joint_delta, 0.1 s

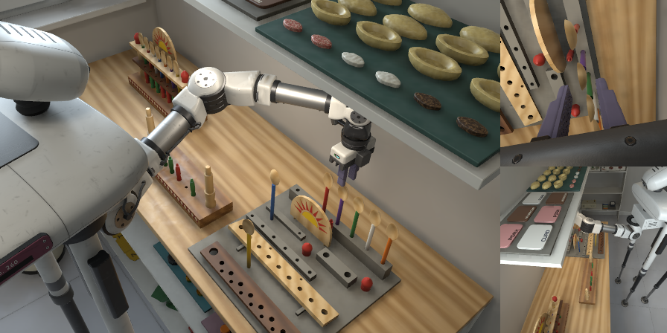R joints -8 108 93 78 71 91 33, 743 -310 240, 0 0 -100, 98 -21 0, 29. Torso joints 676. Base. Camera -81 -675 1101, 55 47 -69, 65 -76 0

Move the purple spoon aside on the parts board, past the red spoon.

R498498502505502496496500 B500500500
